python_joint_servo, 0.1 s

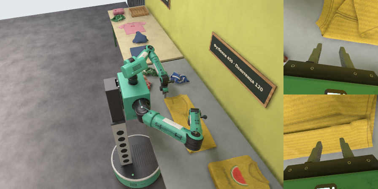R joints 98 56 -117 122 80 -69 67, 477 -262 899, 4 0 -100, 0 -100 0, 47. L joints 93 54 -115 136 74 -73 84, 382 214 893, 1 0 -100, 0 -100 0, 47. Torso joints 650. Base. Camera -101 -1220 2297, 13 73 -68, 97 -23 -6
right.servo_j([1.709, 0.980, -2.038, 2.133, 1.401, -1.213, 1.173])
right.gripper.move(0.047)
left.servo_j([1.618, 0.945, -2.002, 2.372, 1.291, -1.276, 1.462])
left.gripper.move(0.047)
torso.move(0.650)
base.move(0.000, 0.000, 0.000)

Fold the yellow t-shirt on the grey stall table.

right.servo_j([1.703, 0.957, -2.032, 2.141, 1.397, -1.215, 1.205])
left.servo_j([1.620, 0.940, -1.997, 2.352, 1.303, -1.273, 1.444])
